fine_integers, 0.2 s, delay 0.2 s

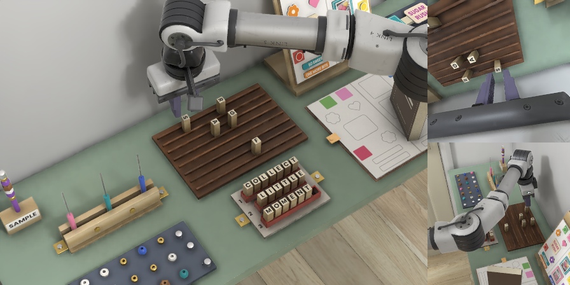R 897 80 822, 13 -4 -99, 27 96 -1, 19. Camera 247 573 1769, 46 -40 -79, -67 -74 -2
89684,8014,82160,4159,29813,-359,1865

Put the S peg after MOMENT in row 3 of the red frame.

89917,7938,81429,4073,29747,-339,1865
